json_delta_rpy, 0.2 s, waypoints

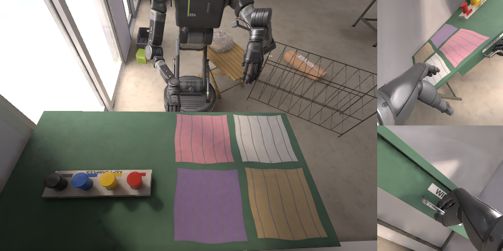R 661 -130 721, 76 0 -65, 65 0 76, 6, tips 15 36 125, 21 59 126, 4 56 126, -13 59 122, -28 61 109. L 575 182 988, 0 0 -100, -99 14 0, 96, tips 15 12 123, 21 -106 124, 4 -106 125, -13 -107 122, -28 -104 102. Base. Camera 1234 -128 1529, -55 7 -83, 3 100 6

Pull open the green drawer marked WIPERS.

{"right": {"grip": 0.00, "thumb": {"thumb_x": 0.0, "thumb_y": 5.0, "thumb_z": 0.0}, "index": {"index_x": 0.0, "index_y": -6.0, "index_z": 0.0}, "middle": {"middle_x": 0.0, "middle_y": -5.1, "middle_z": 0.0}, "ring": {"ring_x": 0.0, "ring_y": -5.0, "ring_z": 0.0}, "little": {"little_x": 1.0, "little_y": -5.0, "little_z": 0.0}}, "left": {"position": {"x": 0.0, "y": -0.2, "z": 0.0}, "rotation": {"roll": 0.0, "pitch": 0.1, "yaw": 0.0}}}
